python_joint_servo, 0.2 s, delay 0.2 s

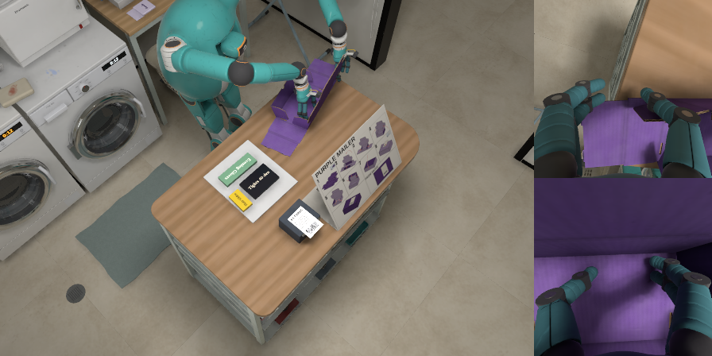R joints 111 31 -111 87 -91 54 -10, 535 -32 901, 32 -4 -95, 1 -100 4, 73, tips 0 -44 144, 12 44 147, -12 47 146. L joints 95 58 -96 84 -83 56 -44, 578 215 918, 24 -12 -96, 0 -99 13, 49, tips 0 34 146, 12 -32 146, -12 -33 146. Torso joints 484. Base. Camera 1010 -1207 2575, -26 41 -87, 88 47 -4
right.servo_j([1.938, 0.538, -1.946, 1.518, -1.584, 0.946, -0.182])
right.gripper.move(0.073)
right.move_thumb(0.000, -0.044, 0.144)
right.move_index(0.012, 0.044, 0.147)
right.move_middle(-0.012, 0.047, 0.146)
left.servo_j([1.660, 1.021, -1.675, 1.473, -1.456, 0.971, -0.771])
left.gripper.move(0.049)
left.move_thumb(0.000, 0.034, 0.146)
left.move_index(0.012, -0.032, 0.146)
left.move_middle(-0.012, -0.033, 0.146)
torso.move(0.484)
base.move(0.000, 0.000, 0.000)

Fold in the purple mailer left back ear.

right.servo_j([1.931, 0.522, -1.957, 1.509, -1.591, 0.950, -0.177])
right.gripper.move(0.074)
right.move_thumb(0.000, -0.045, 0.146)
right.move_middle(-0.012, 0.045, 0.146)
left.servo_j([1.675, 1.133, -1.746, 1.982, -2.141, 0.853, -0.035])
left.gripper.move(0.050)
left.move_thumb(0.000, 0.034, 0.145)
left.move_index(0.012, -0.033, 0.146)
torso.move(0.483)
